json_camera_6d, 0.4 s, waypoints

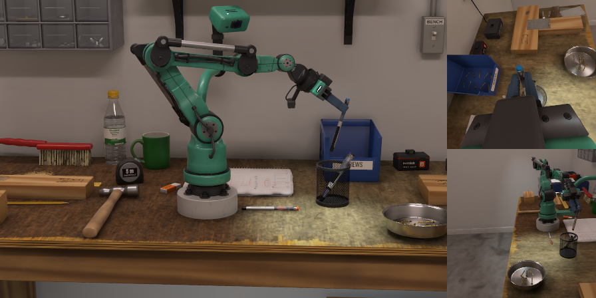R 284 -102 1791, 79 55 26, 15 24 -96, 9. Camera 1456, -1 -97 -24
{"arm": {"position": [0.284, -0.102, 1.791], "rotation": [0.596, -0.796, -0.108, 0.151, 0.243, -0.958], "gripper": 0.009}}

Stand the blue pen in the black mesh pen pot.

{"arm": {"position": [0.280, -0.045, 1.804], "rotation": [0.599, -0.793, -0.108, 0.150, 0.244, -0.958], "gripper": 0.000}}
